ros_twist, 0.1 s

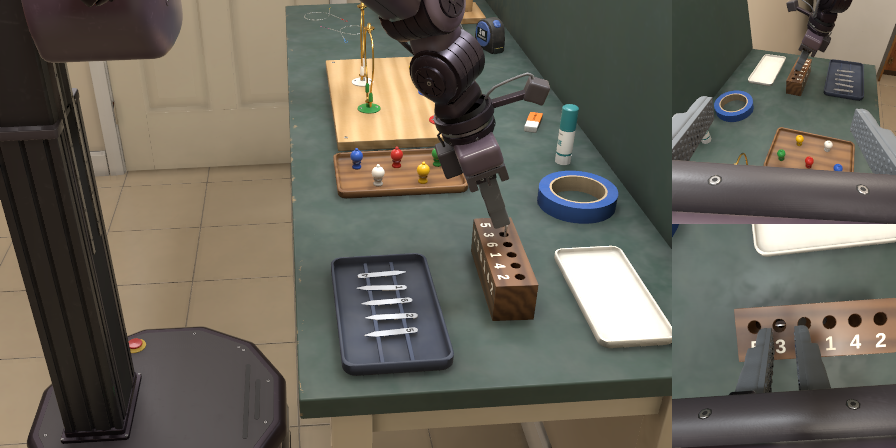R 553 -364 89, 35 -2 -94, -2 -100 1, 16. L 480 84 313, 25 -92 -29, -97 -24 -9, 110. Camera 308 -1204 615, 4 84 -53, 100 -6 -2

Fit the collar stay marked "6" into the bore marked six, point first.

right_twist: {linear: {x: -0.154, y: -0.097, z: 0.000}, angular: {x: -0.04, y: 0.61, z: 0.07}}
right_gripper: {position: 0.016}
left_twist: {linear: {x: -0.003, y: 0.003, z: 0.001}, angular: {x: 0.00, y: 0.00, z: 0.00}}
left_gripper: {position: 0.110}
